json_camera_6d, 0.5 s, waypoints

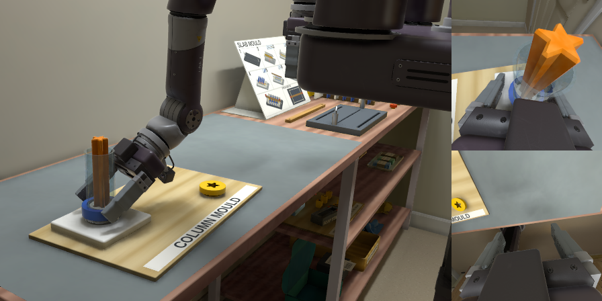R 177 -191 1147, -5 95 31, 49 -25 83, 94. L -222 91 831, -62 72 -32, -67 -27 70, 85. Base. Camera 410, 5 -95 -31
{"right": {"position": [0.177, -0.191, 1.147], "rotation": [-0.869, -0.191, 0.456, 0.492, -0.246, 0.835], "gripper": 0.094}, "left": {"position": [-0.222, 0.091, 0.831], "rotation": [-0.415, -0.645, -0.641, -0.666, -0.265, 0.697], "gripper": 0.085}, "base": [0.000, 0.000, 0.000]}

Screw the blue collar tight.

{"right": {"position": [0.176, -0.191, 1.147], "rotation": [-0.869, -0.190, 0.457, 0.493, -0.247, 0.834], "gripper": 0.094}, "left": {"position": [-0.217, 0.092, 0.834], "rotation": [0.040, -0.551, -0.834, -0.999, -0.043, -0.020], "gripper": 0.085}, "base": [0.000, 0.000, 0.000]}
